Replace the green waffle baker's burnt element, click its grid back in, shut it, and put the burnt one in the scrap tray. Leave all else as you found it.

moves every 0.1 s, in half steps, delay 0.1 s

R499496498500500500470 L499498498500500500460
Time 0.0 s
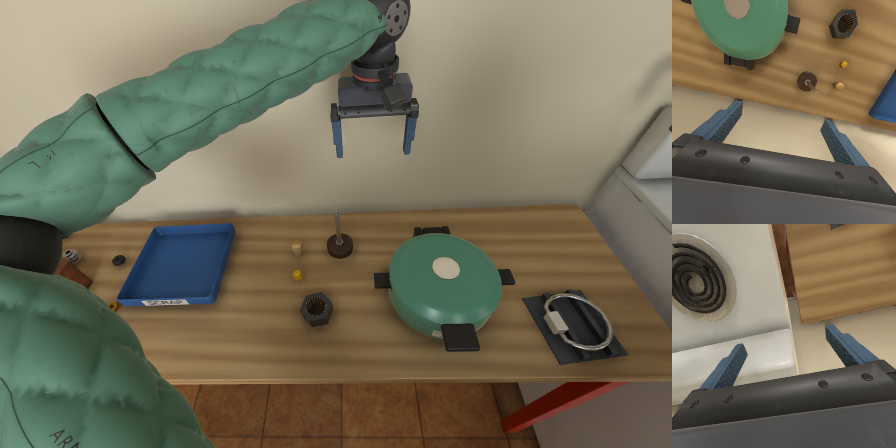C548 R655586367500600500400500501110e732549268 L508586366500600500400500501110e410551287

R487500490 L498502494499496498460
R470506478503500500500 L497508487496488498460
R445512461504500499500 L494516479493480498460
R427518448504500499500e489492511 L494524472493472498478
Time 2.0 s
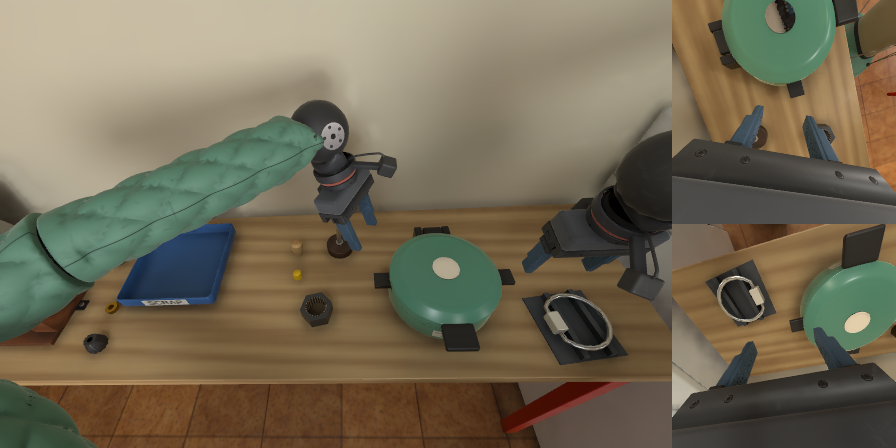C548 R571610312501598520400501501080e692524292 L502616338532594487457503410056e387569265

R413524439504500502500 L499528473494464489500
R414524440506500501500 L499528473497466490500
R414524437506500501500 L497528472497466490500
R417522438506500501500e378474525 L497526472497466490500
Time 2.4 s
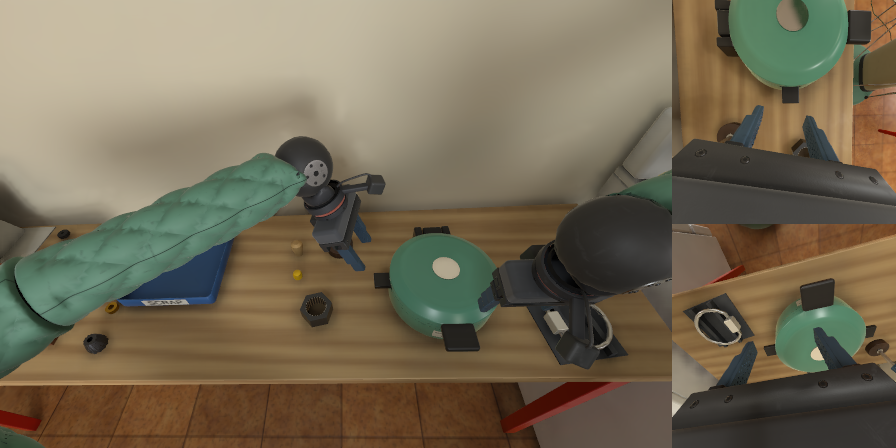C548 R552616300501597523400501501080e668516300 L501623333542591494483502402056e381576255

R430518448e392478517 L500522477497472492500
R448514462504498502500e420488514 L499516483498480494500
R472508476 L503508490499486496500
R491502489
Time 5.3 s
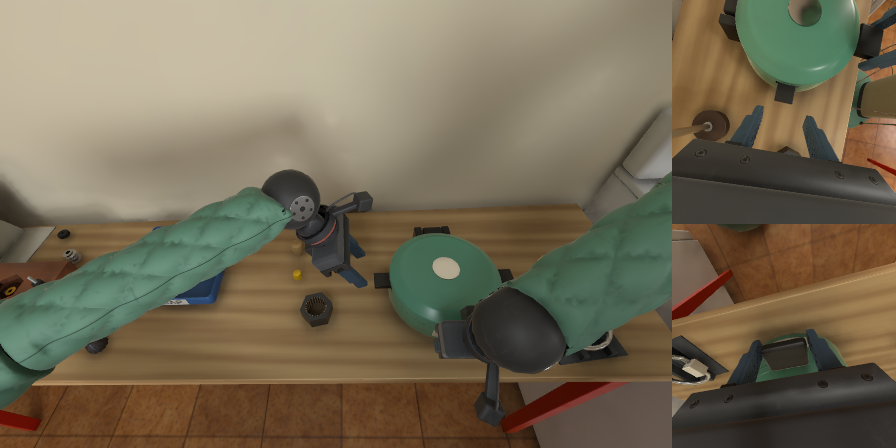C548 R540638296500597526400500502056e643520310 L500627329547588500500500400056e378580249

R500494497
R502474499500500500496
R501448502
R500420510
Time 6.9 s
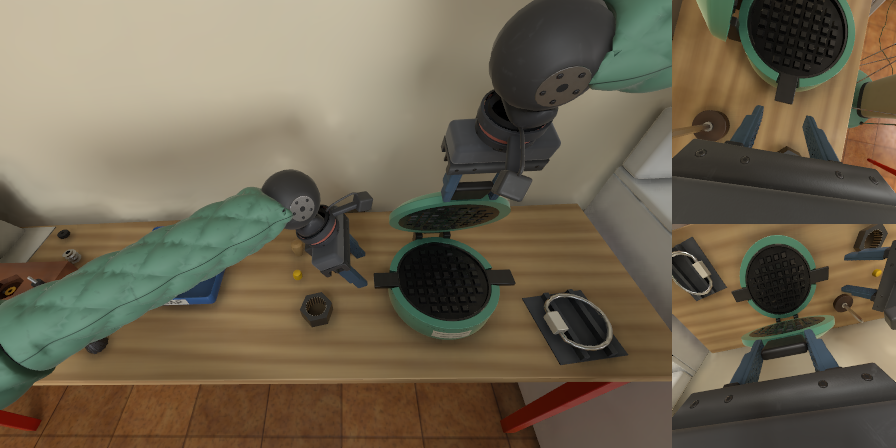C548 R540580337500597524400500501056e664514299 L500627329547588500500500400056e378580249

R502474612e476524528 L522520499
R502486612504500499507e472528532 L526528498e509494525
R502496612503500500506e470532536 L529532498500502500500
R503504596e468530534 L529532498
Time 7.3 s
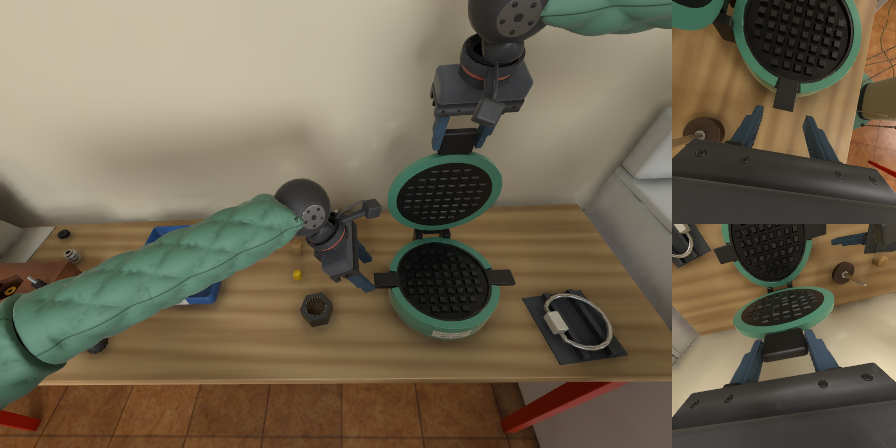C548 R541577361500597525400500501056e660518305 L505633330547588500499500400056e380579253

R502510582e469530532 L528534497
R503512563 L526528498
R502510546 L522522499
R502506526 L513512497
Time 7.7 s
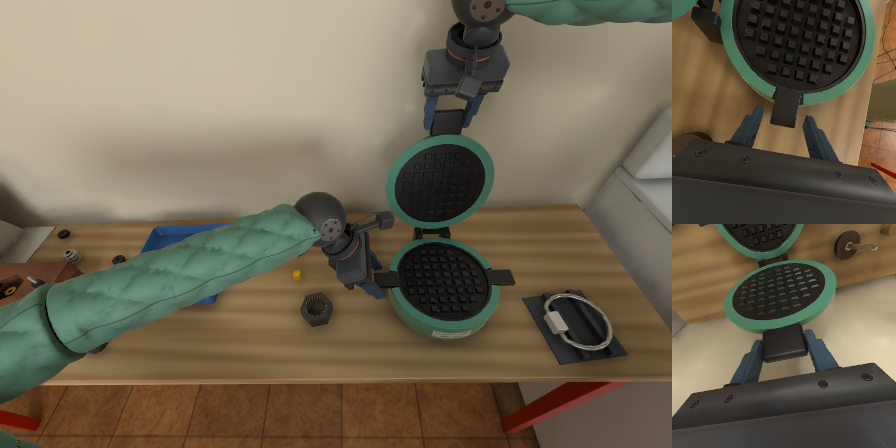C548 R541579376500597525400500501056e656523309 L510640329547588499499500400056e382579258

hold
hold
R503498498502500499524 L502496499500500500460
L502496499500500500460
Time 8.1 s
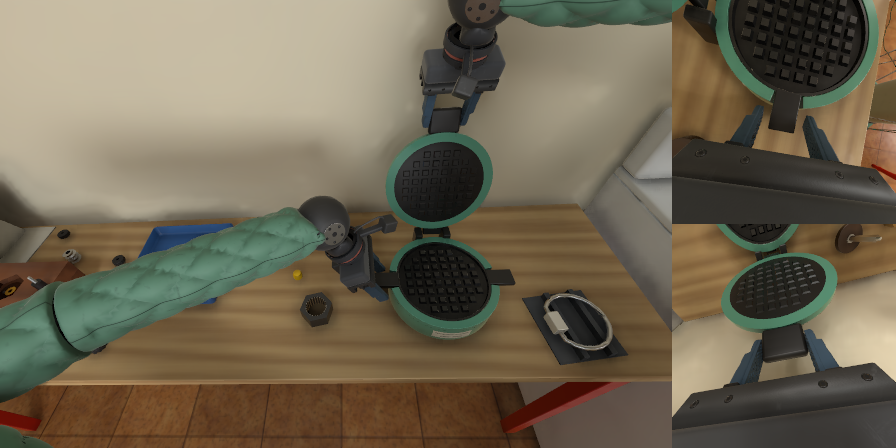C548 R541579377500597525400500501056e656523310 L511640329547588499499500400056e382579258

L502498499500500500460
L502498499500500500460
L503498498500500500490
L503498498500500500490
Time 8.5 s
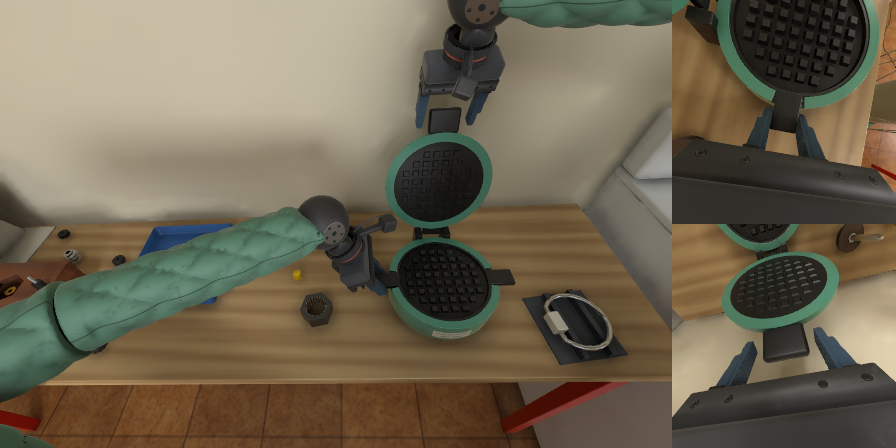C548 R541579377501597526400501501080e656523309 L511640329547588499499500400032e382579258

L503498498500500500490
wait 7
R503496498
hold
hold
hold
R503498485498492501500 L503482498
R501498469498484501500 L502464499
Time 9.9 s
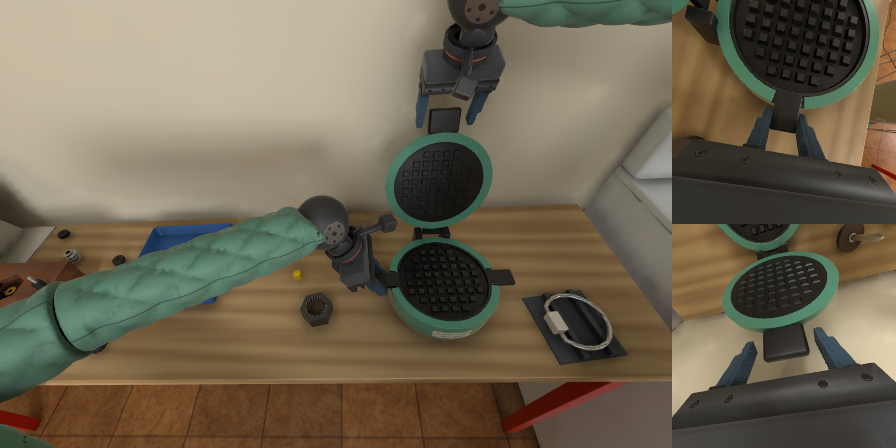C548 R541579376500597525400501499080e657524309 L511640329547588500499500400033e382579258

R501496452497474500500e512510506 L500434497
R501496439494466499500e516512505 L492414496
R501502436493462498500e516520508 L462418494
R500510437493462498500e517526512 L428438492
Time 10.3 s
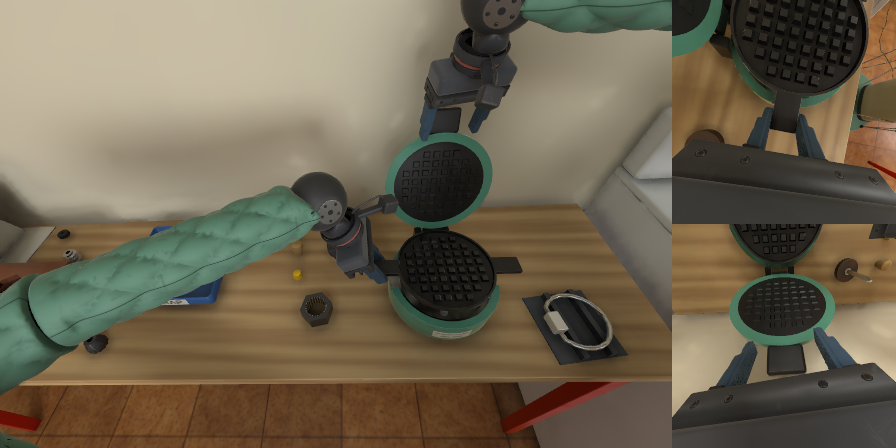C548 R541580364495598522403501476080e662525309 L507625329546589499499500400032e381576254

R497520444493464498500e512530516 L407466491
R500530447493462498500e512532519 L397484491
R502540453493462498500 L394492490
R504542456495462496500 L394490490
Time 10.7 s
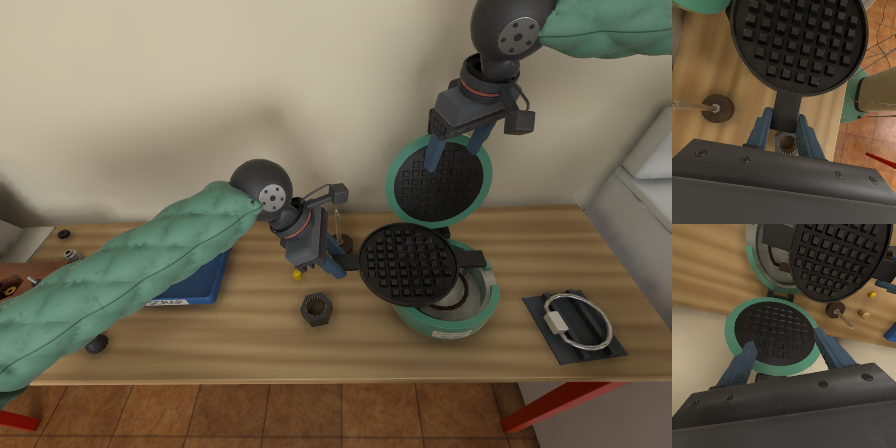C548 R540586353492598516414501450080e667530311 L485620328547588499498500400032e374585237

R504546456495462496500 L396492489
R503548455494462495500 L395490488
R502548456494462495500e497536522 L393492489
R500548457495462496462e496534521 L397492488
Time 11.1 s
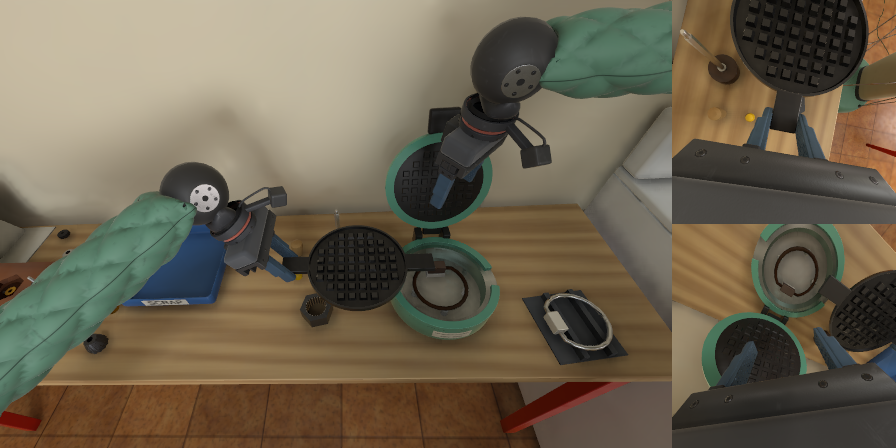C548 R540597344492599509432501427080e669537314 L462619326547588499499500400032e370594222

R502548463495462496500 L421492490
R505550471496462495500 L445494494
R505556481496462495500 L473496498
R504558492498462494500e482544526
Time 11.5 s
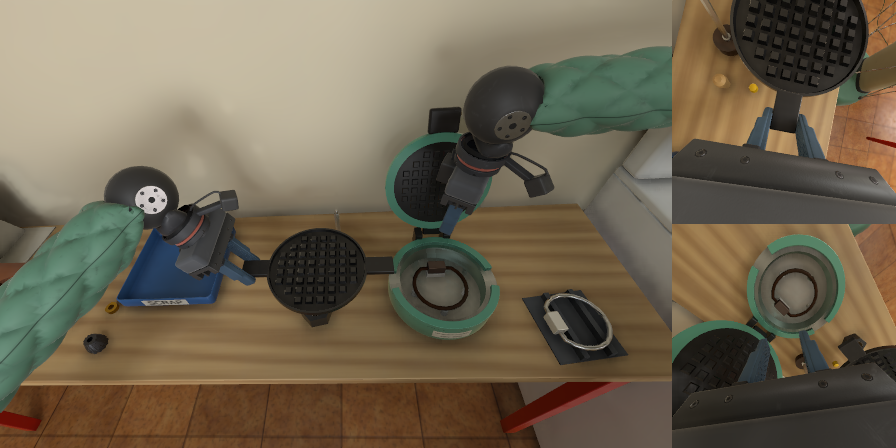C548 R540608338493600504455501411042e669545318 L449618325547588499499500400032e369598215

R503560498498462494500e479542526
R502558499498462494500e481544525
R503558500498462494500e481546525
R504558502498464494500e480544523 L503494498500500497500
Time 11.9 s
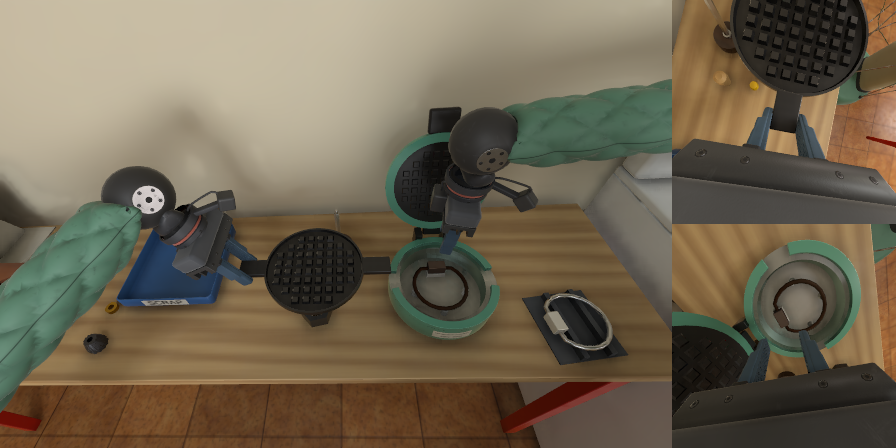C548 R540622338497600501482500402042e667553323 L449619325546589499499500400032e369598215

R504546502499470496500
R504532499500480497500
R503512498502490499500
L502496499500500497500
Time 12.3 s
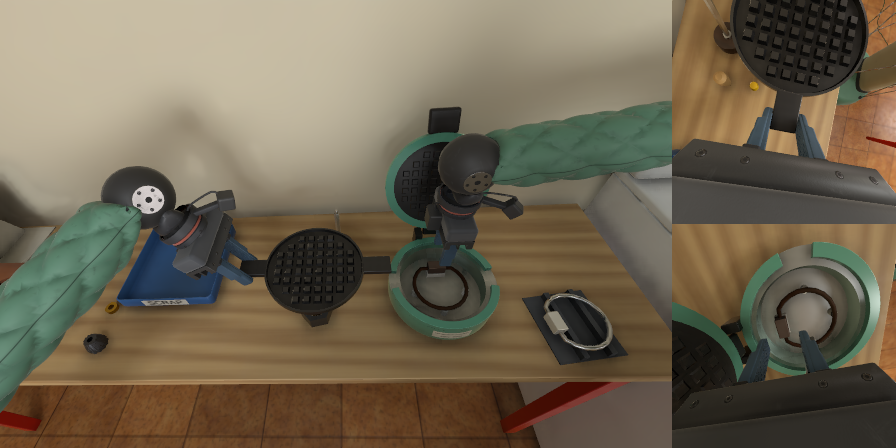C548 R541630339500600500498500400042e666558325 L449618325547588499499500400032e369598215

L502496499
hold
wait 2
L503494498
L505494496
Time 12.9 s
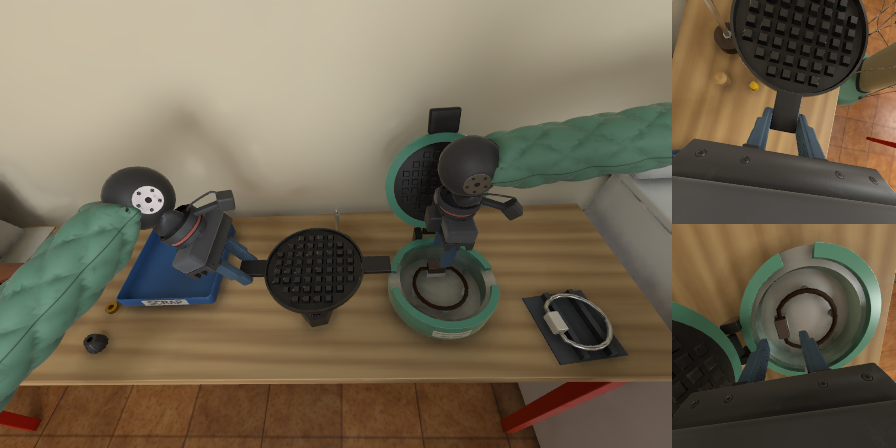C548 R541630339500600500498500400042e665558325 L449618325547588499499500400032e369598215

hold
hold
hold
R500516500
R500534500
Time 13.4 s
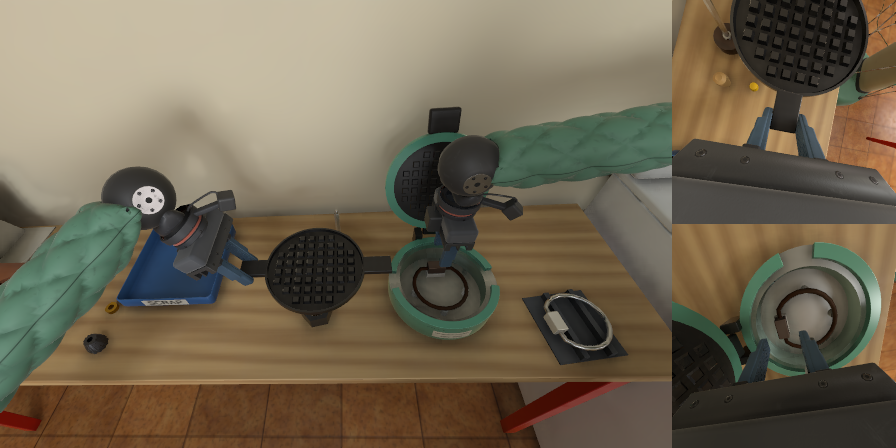C548 R541630339500600500498500400042e665559325 L449618325547588499499500400032e369598215

R501546502
R501546502500500500500e487528513
R500546500e487528513
R500538500e484528512
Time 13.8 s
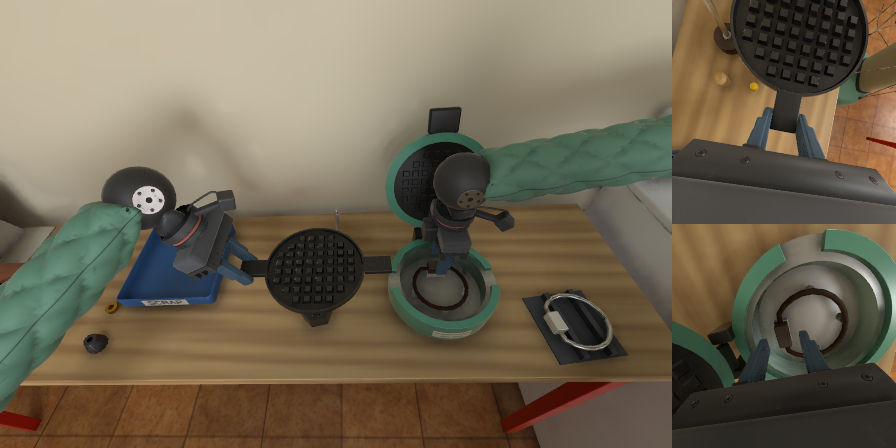C548 R540640339500600500498500400042e664564327 L449618325547588499499500400032e369598215

R502520499e489518509
hold
hold
R502498499500500500460
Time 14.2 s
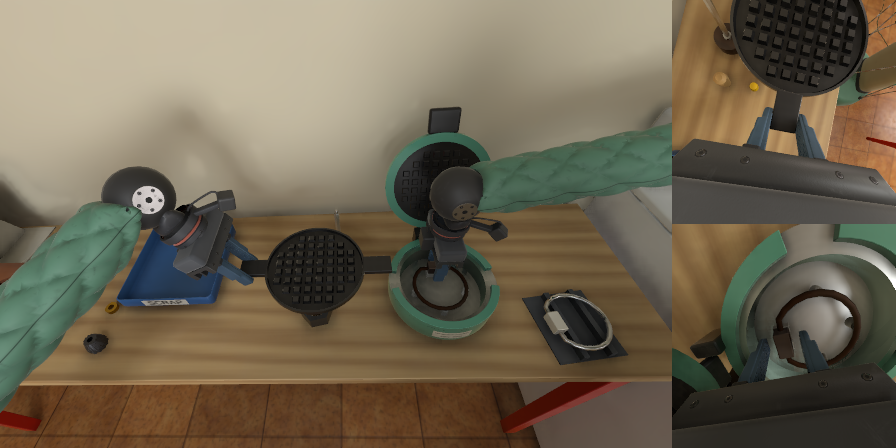C548 R540644340500600500498500400042e664566328 L449618325547588499499500400032e369598215

R502498499500500500460
R502498499500500500460
R502496499500500500466
hold
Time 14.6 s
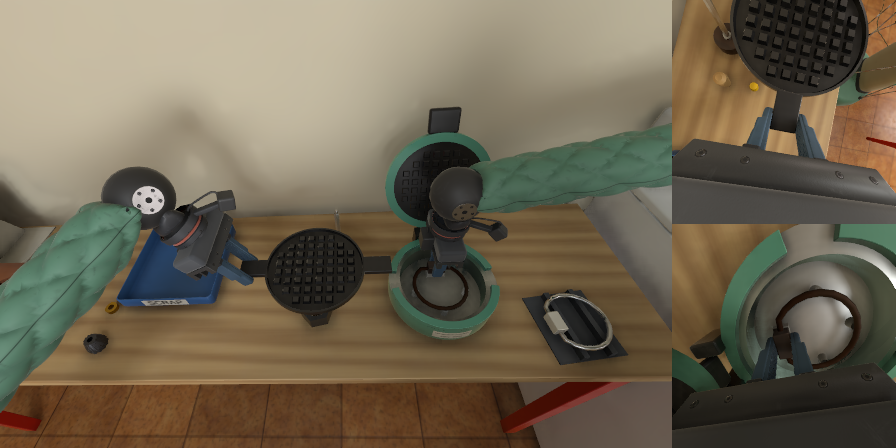C548 R540645340500600500498500400019e664566328 L449618325547588499499500400032e369598215

hold
R502494499
R502486499
R502474499500498500500
R503456498500488500500
R503444498500478500500
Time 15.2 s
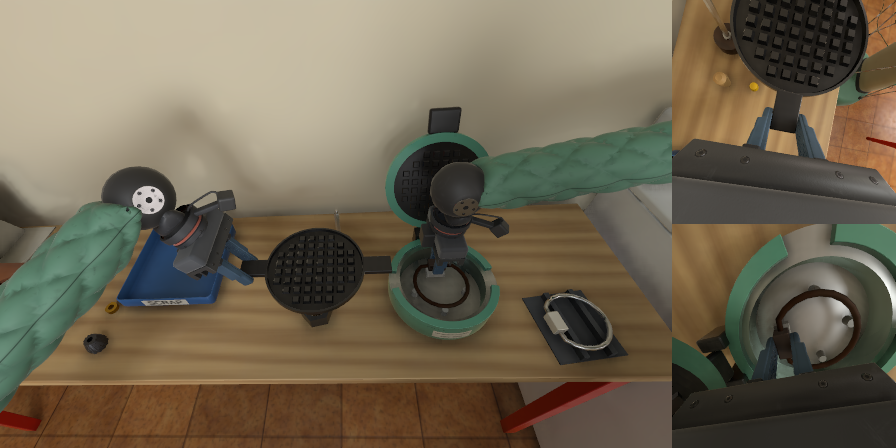C548 R540640340500600500502500400019e664564327 L449618325547588499499500400032e369598215

R509434498500470500500e504478492
R520438497500466500500
R542452496500464500500
R563472497500462500500
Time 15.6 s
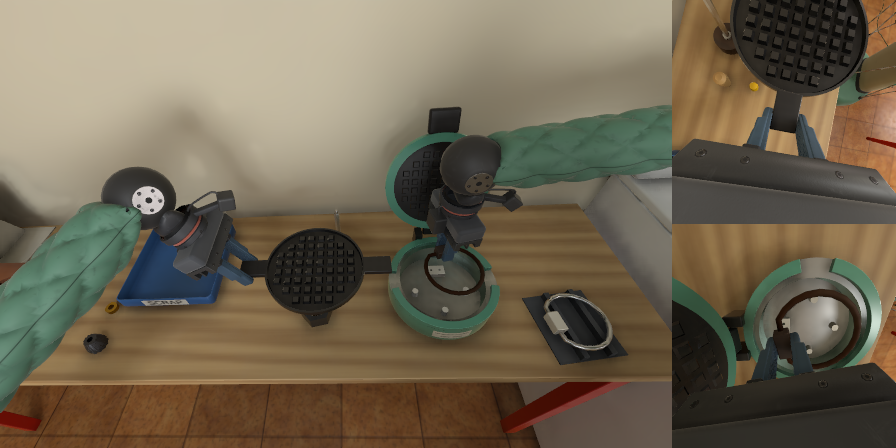C548 R545628339500600500526500403019e670560324 L449618325547588499499500400032e369598215

R574488498500462500500e562518483 L504494499
R580494496500462500500e569518478
R582496495500464500500e567522476
R582498495500464500500e572524472
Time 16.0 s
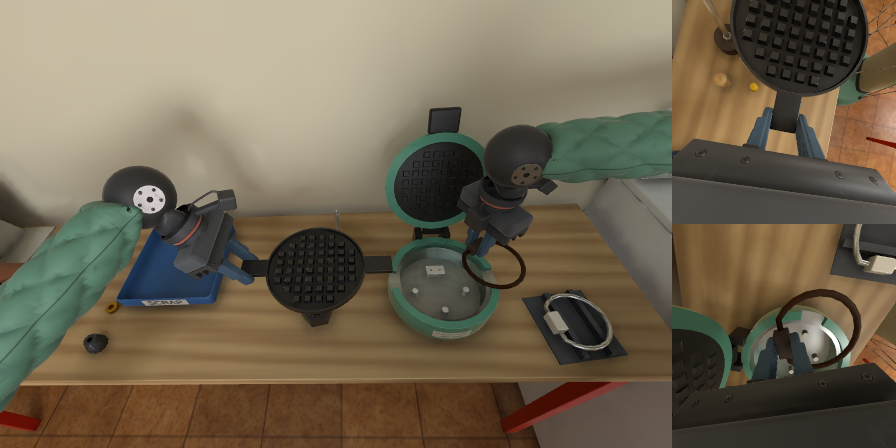C548 R561627339500600500552500415019e686563318 L449618325547588499499500400032e369598215

R582498495499462498500e566524472
R581498501499462498500e565526470
R575498513500462500500e556524472
R563498530500464500500
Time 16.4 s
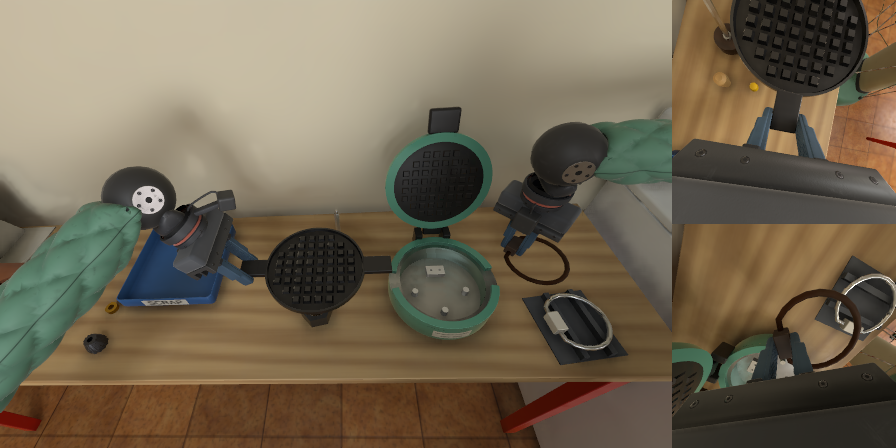C548 R578627340500600500574500433019e701568310 L449618325547588500499500400032e369598215

R547504542500464500500
R535514552501462502500
R523534543505464506500
R514552532506466511500e519548498
